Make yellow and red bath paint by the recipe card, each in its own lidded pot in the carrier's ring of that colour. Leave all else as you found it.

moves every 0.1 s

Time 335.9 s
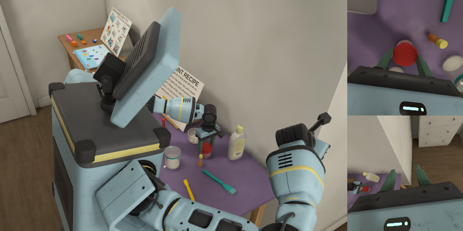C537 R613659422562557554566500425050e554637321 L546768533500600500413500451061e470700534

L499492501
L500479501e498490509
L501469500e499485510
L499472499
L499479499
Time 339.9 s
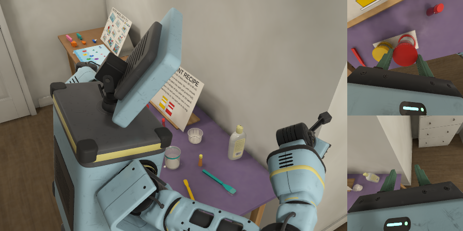C537 R613659422562557554566500425050e554637321 L462754600500600500498500400061e403674556

hold
hold
L500509498
L501518496
L501521496
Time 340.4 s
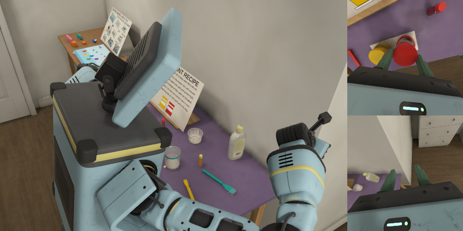C537 R613659422562557554566500425050e554637321 L462759599500600500498500400061e404675556

L500518498
L499516499
L499515500
L500513500
L500510500
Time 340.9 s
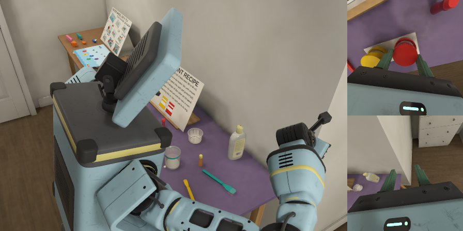C537 R613659422562557554566500425050e554637321 L462766598500600500498500400061e406680555

L500505500
hold
hold
L500502500
L500502500500500500518
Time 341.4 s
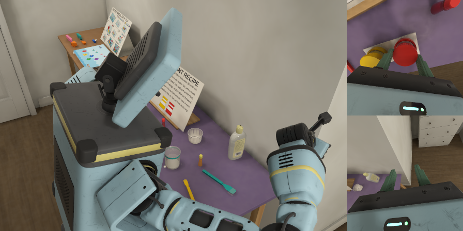C537 R613659422562557554566500425050e554637321 L462767598500600500498500400061e406680555

hold
hold
hold
hold
hold
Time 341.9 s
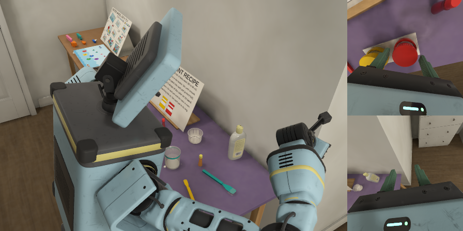C537 R613659422562557554566500425050e554637321 L462768598500600500498500400079e406681555

L500486500
L501471500
L504462501500499499500
L511461501500499498500
L524460504500498495500
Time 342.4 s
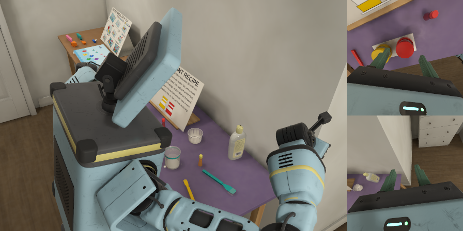C537 R613659422562557554566500425050e554637321 L465753599502600501499501400079e403674556

L535462506501498492500
L541463506501497490500
L542464506501497490500
L543464506501497490500e520500504
L543464504501497490500
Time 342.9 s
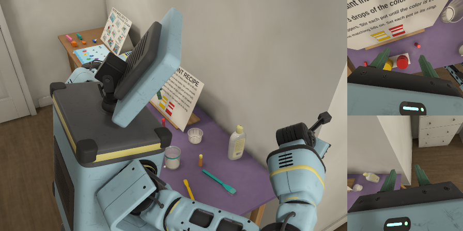C537 R613659422562557554566500425050e554637321 L488730603521598503505502400079e411674558

L543463499502497489500
L542464492502497489500
L541464486502497489500
L540464482502496489500
L539465479501497490500
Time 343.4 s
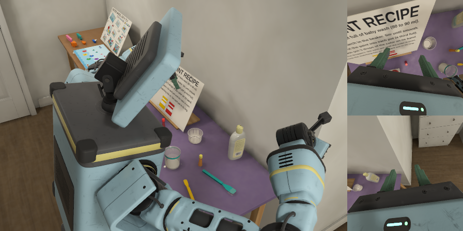C537 R613659422562557554566500425050e554637321 L511710596540591509512504401079e419674559

L537466479501498490500
L529474483501498492500e519517496
L518484490501498495500e522529492
L512490493500499497500e521528491
L512489493500499497500e521522492
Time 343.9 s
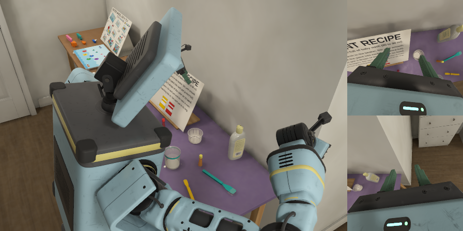C537 R613659422562557554566500425050e554637321 L524698589550586511516503401079e430683557

L513489493501499496500e521518492
L518484490501499495500e527518489
L527475484501498493500e541520483
L535468479501497491500e552518478
L538465477502496490500e554512475
